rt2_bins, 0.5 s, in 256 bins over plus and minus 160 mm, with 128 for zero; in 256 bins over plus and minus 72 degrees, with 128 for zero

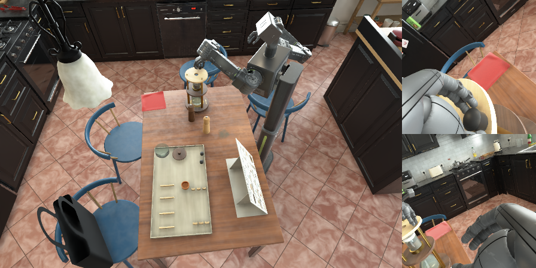R 301 -343 447, 8 86 -50, 100 -9 0, 27, tips 13 20 105, 18 59 106, 3 59 106, -11 60 102, -23 61 92. L 536 13 348, 0 -1 -100, -77 -64 1, 29, tips 12 -19 104, 20 -60 106, 6 -60 105, -8 -34 55, -18 -33 50. Base. Camera -268 1220 1516, 32 -49 -81, -84 -55 0

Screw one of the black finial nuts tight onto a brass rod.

0 128 129 128 128 128 128 169 128 128 128 128 128 128 128 128 128 128 128 128 128 128 128 128 128 128 128 128 130 164 128 128 128 128 128 128 128 128 128 128 128 128 128 128 128 128 128 128
